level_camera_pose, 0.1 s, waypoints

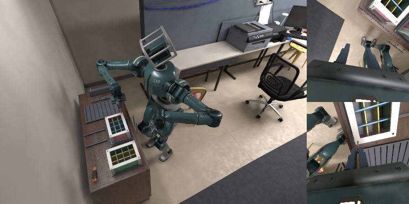R -278 989 894, -1 100 1, -93 -1 -37, 8. L 28 897 558, 0 100 0, -67 0 75, 44. Base. Camera 1975, 0 72 69, 100 1 0
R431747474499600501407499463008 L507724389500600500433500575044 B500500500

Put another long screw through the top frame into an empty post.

R431755474500600500407500462000 L507724390500600500433500575044 B500501500
